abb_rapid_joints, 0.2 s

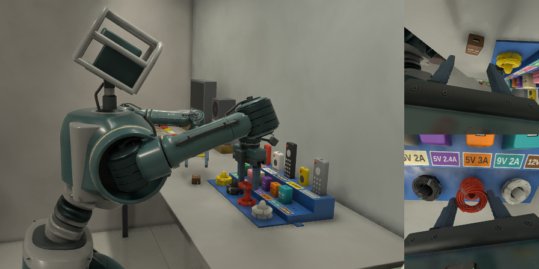R joints 112 13 -107 89 112 -79 56, 454 -6 69, 1 0 -100, 24 -97 0, 59. L joints 92 77 -92 101 -45 85 -87, 376 281 62, -22 -67 -71, 95 -32 1, 64. Torso joints 244. Base. Camera -89 -1106 463, 32 93 -19, 94 -33 2
T_ROB_R: MoveAbsJ [112.5,12.9,-107.3,88.6,112.2,-79.1,56.1], vmax, fine, tool0;
T_ROB_R: g_MoveTo 58.7;
T_ROB_L: MoveAbsJ [91.6,76.7,-92.3,101.4,-45.3,85.0,-86.6], vmax, fine, tool0;
T_ROB_L: g_MoveTo 63.9;
Set_torso [243.6];
Set_base [0.0,0.0,0.0];

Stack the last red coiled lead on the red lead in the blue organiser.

T_ROB_R: g_MoveTo 49.0;
T_ROB_L: MoveAbsJ [91.5,76.8,-92.3,101.3,-45.3,84.9,-86.6], vmax, fine, tool0;
Set_base [-0.1,0.2,0.0];
